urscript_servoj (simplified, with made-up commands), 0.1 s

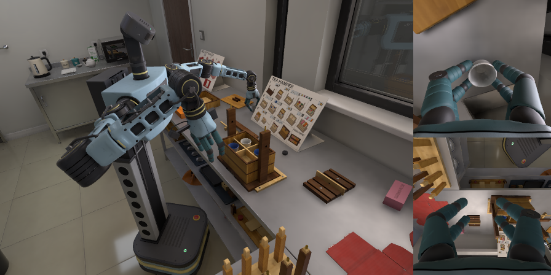R joints 109 77 -78 116 107 -101 -90, 413 -298 344, 18 15 -97, -67 74 -1, 47, tips 19 -32 131, 19 32 131, -19 32 131, -19 -32 131. L joints 71 70 -91 50 -83 64 2, 471 624 36, 11 5 -99, 92 38 12, 32, tips 19 25 131, 19 -24 131, -19 -24 131, -19 25 131. Torso joints 721. Base. Camera 575 -839 753, -25 80 -54, 97 25 -9
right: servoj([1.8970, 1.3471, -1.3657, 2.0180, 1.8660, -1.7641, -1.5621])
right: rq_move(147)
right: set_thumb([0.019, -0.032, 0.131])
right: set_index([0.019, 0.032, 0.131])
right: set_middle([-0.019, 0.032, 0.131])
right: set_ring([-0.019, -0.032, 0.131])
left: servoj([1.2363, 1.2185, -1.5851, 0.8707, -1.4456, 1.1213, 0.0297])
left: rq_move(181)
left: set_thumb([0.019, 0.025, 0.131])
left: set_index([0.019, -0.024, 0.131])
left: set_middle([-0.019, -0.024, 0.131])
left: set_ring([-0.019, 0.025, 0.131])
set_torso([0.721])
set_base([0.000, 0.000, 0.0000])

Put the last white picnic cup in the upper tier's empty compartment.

right: servoj([1.8973, 1.3489, -1.3653, 2.0195, 1.8665, -1.7642, -1.5623])
right: rq_move(146)
left: servoj([1.3508, 1.2987, -1.5567, 0.9845, -1.5182, 1.2483, 0.0785])
left: rq_move(223)
left: set_thumb([0.019, 0.018, 0.129])
left: set_index([0.019, -0.012, 0.127])
left: set_middle([-0.019, -0.011, 0.127])
left: set_ring([-0.019, 0.013, 0.128])
set_base([0.000, 0.000, -0.0001])
